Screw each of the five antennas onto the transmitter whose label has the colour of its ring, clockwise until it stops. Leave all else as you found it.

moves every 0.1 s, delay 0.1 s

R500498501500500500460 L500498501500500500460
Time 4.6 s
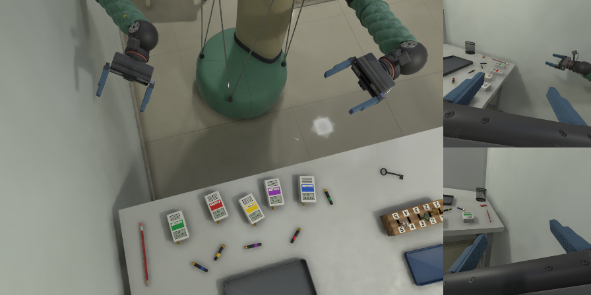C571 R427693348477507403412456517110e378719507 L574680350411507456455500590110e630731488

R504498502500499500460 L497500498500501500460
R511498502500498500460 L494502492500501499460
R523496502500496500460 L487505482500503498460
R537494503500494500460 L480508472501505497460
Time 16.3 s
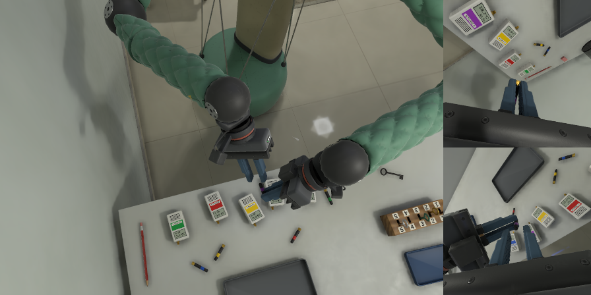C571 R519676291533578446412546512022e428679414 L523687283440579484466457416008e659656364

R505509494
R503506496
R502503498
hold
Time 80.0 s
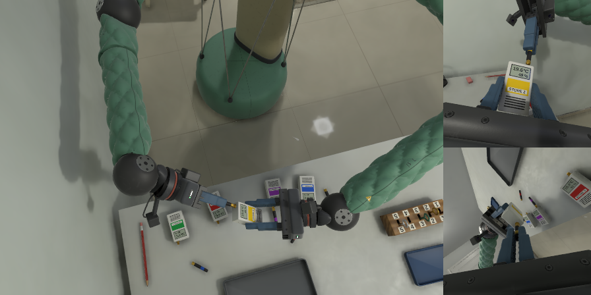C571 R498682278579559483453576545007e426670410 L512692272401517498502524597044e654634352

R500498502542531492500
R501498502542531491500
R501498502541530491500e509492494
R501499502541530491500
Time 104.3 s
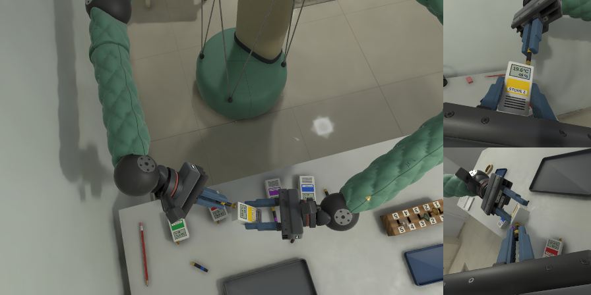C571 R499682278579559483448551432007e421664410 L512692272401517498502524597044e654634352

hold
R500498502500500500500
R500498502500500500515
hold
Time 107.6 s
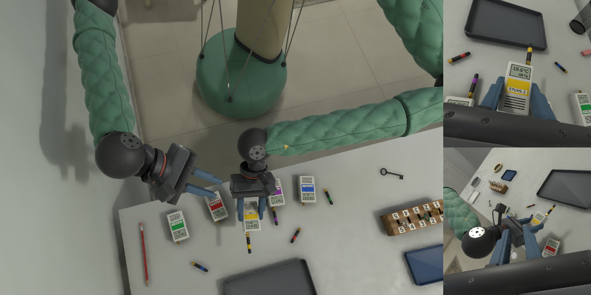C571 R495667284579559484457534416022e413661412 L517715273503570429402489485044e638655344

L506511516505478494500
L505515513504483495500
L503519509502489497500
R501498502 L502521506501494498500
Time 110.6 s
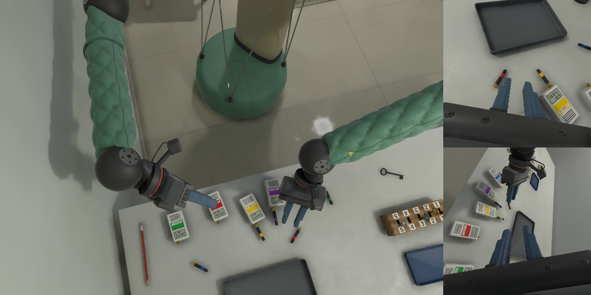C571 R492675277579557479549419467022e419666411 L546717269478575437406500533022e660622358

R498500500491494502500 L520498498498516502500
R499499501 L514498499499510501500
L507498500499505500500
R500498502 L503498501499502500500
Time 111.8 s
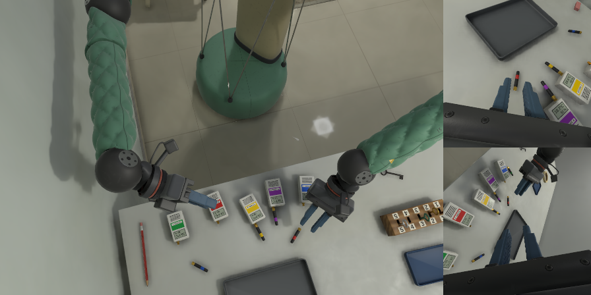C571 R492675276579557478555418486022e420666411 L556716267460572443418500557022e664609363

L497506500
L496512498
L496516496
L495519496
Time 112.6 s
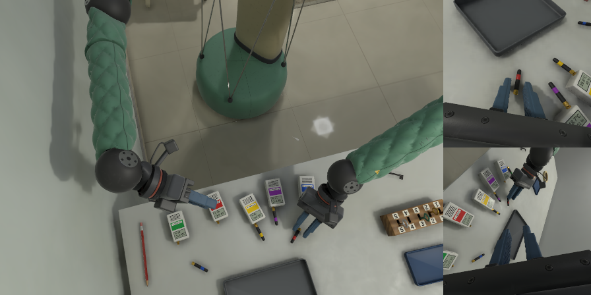C571 R492676276579557478555418486022e420666411 L553728264460572443418500557022e661620359

L500503501
hold
L500499502
L500499502500500500478
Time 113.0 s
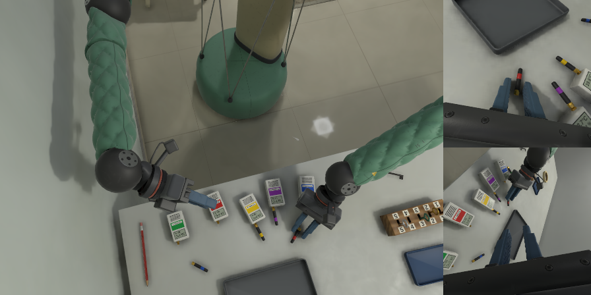C571 R492676276579557478555418486022e420666411 L552730264460572443418500557022e661621358

hold
hold
hold
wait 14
Le497508497
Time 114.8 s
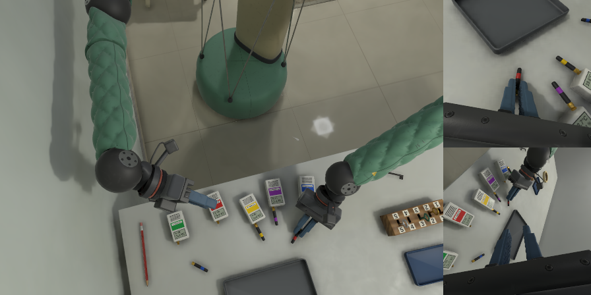C571 R492676276579557478555418486022e420666411 L553730264460572443418500557008e661621358

Le497508497
L500499503e498508497
L501498503e498508498
Le498507498
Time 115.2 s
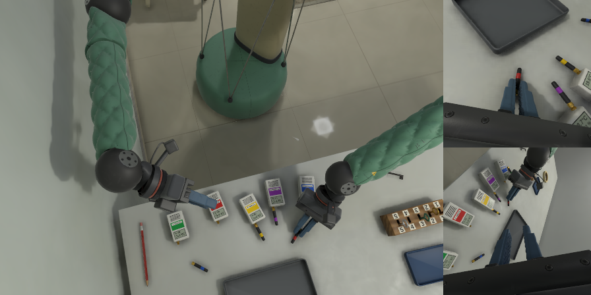C571 R492676276579557478555418486022e420666411 L552730264460571443418500557008e661621358

Le494500493
L501498503
hold
Le493498492
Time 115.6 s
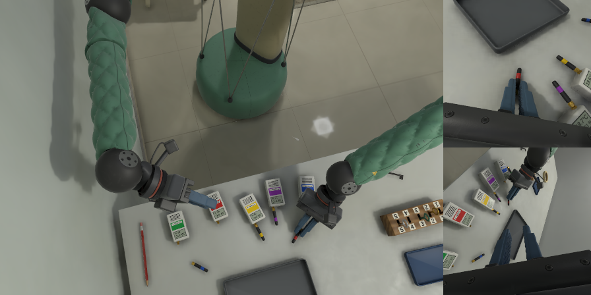C571 R492676276579557478555418486022e420666411 L553730264460572443418500557008e660620358

hold
Le492497491
hold
L499497503e493495492
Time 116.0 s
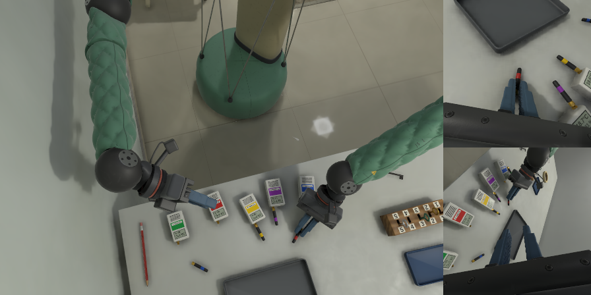C571 R492675276579557478555418486022e420667411 L553730264460572443418500557008e659617357

Le493498493
hold
L501497504500500500500e495500495
Le494495494
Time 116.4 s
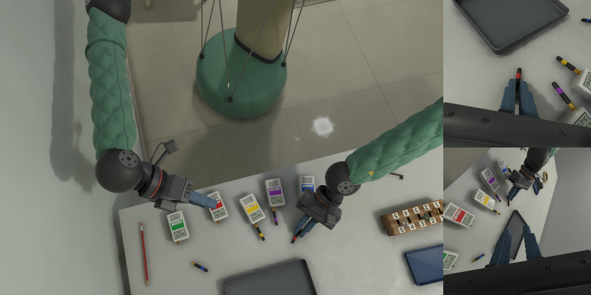C571 R492676276579557478555418486022e420666411 L552730264460572443418500557008e656613354

hold
L502492504e495494496
L502486504
L497475502499502501500
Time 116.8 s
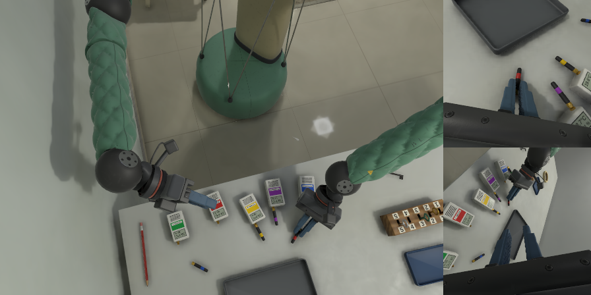C571 R492676276579557478555418486022e420666411 L552729264460572443418500557008e654609353

L491466500497504504500
L482462499495508508500
R500498502 L474462498492512511500
L466465499491516513500
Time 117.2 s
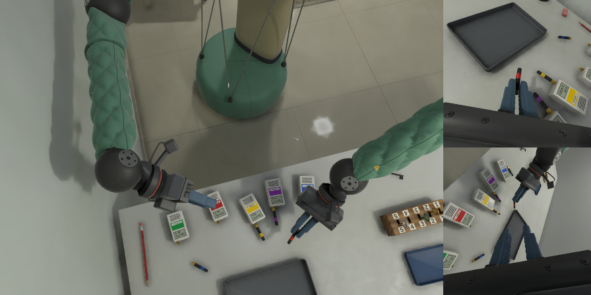C571 R492675276579557478555418487022e420666411 L546716263450565443423497564008e655602354

L462469501491520515500
L461471503491522515500
L465474505492520514500
R498499502 L467476508492520514500
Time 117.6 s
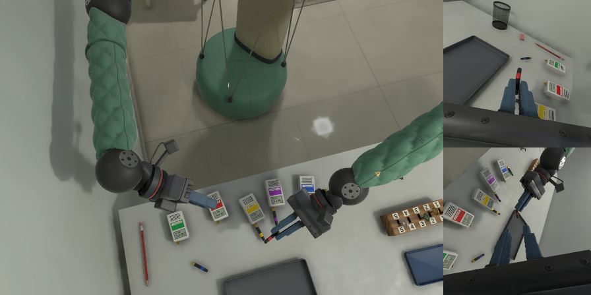C571 R492676276579557478555418486022e420666411 L529703261423545454446493584008e659616357

R496500502 L466477510492522513500e494571501
R495503502 L465480512493524511500e487571498
R492507502 L467483513495524509500
R491510501 L469484514496524508500
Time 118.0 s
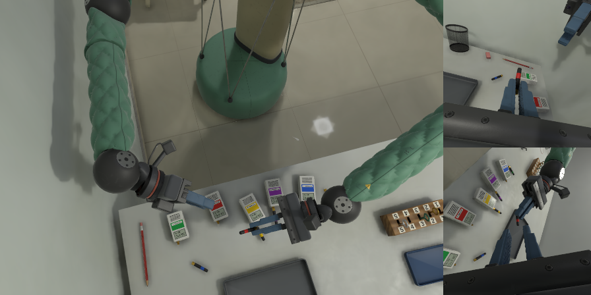C571 R490677276579557478555418487022e420667411 L514695265406527480478495597008e657639357

R493511500 L472488515496525506500
R498510500 L475491514496523504500
R501508500 L479493513497520502500
R503505500 L486496510498515500500
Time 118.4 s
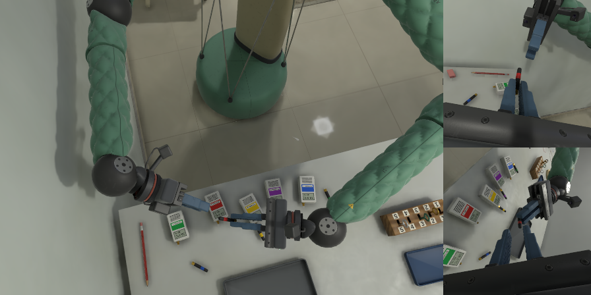C571 R488683275580556478555417486022e420669412 L502691270403519512513500599008e646658352

R504502501 L491496508499511500500
R503499501 L496497505499506500500
hold
R500498502
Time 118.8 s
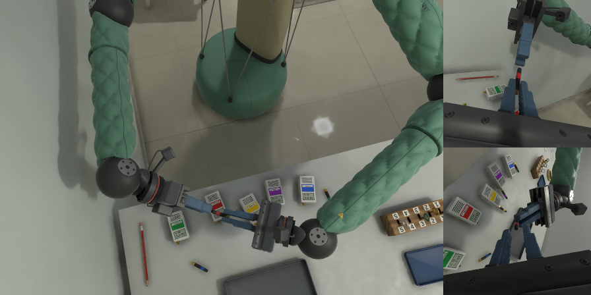C571 R489684275579557478555418486022e422669412 L498691272405520526526502596008e639663348

hold
L500498501
hold
hold
L501498501
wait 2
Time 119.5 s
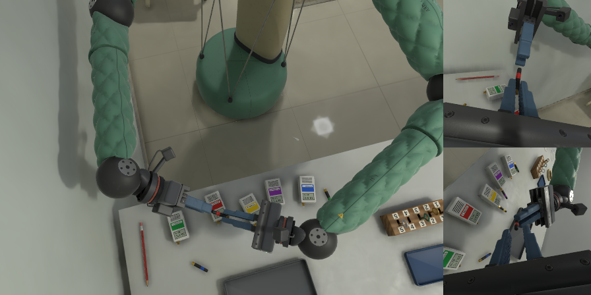C571 R489684275579557478555418486022e422669412 L498691272405520525526502596008e639663348

hold
R501499501
R503501501
R507504500
R510506498
R512507498
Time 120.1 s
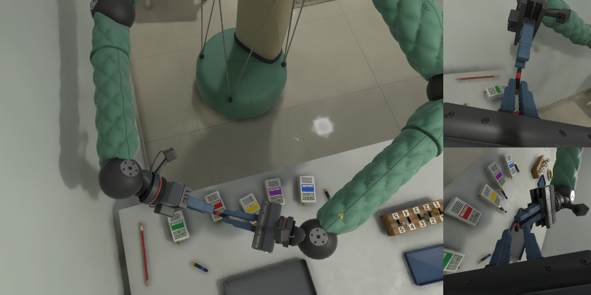C571 R490686275579557478555418486022e423670411 L498691272405520525526502596008e639663348

R511506498
R508504499
R505502500
hold
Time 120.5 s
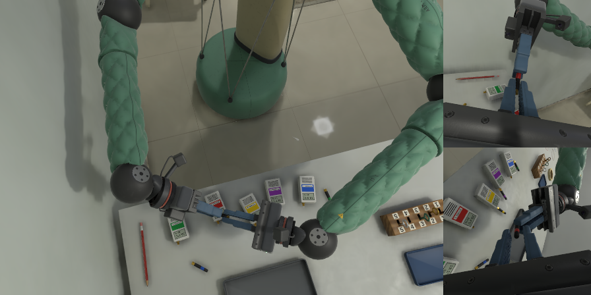C571 R495689273580557478555418487022e427670410 L498691272405520525526502596008e639663348

hold
R500497502500500500478
R500498502
hold
R500498502
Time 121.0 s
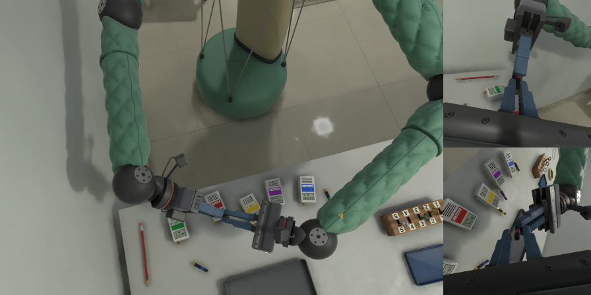C571 R496690273579557478555418486020e428670410 L498691272405520525526502596008e639663348

hold
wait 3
L501497501500500500514
hold
hold
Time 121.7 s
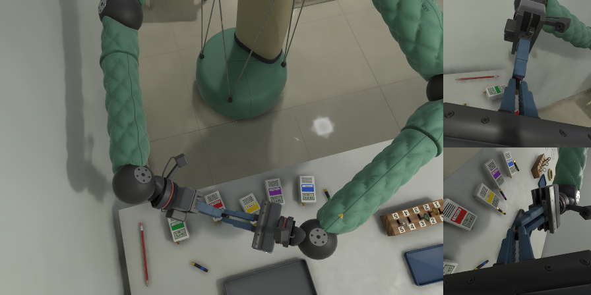C571 R496690273580556478554417486007e428671410 L498691272405519526526502596008e639663348

hold
hold
L500499502
L501499501
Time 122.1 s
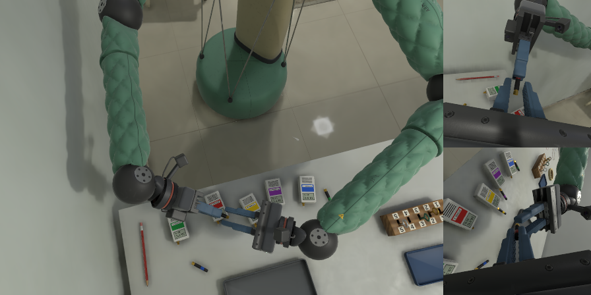C571 R496690273579557478555418486007e428670410 L499691272405519526526502596022e639663348

L504498501
R499497502 L508497499
R498496502 L512497498500499500500
R496495503499499501500 L511498496500496500538
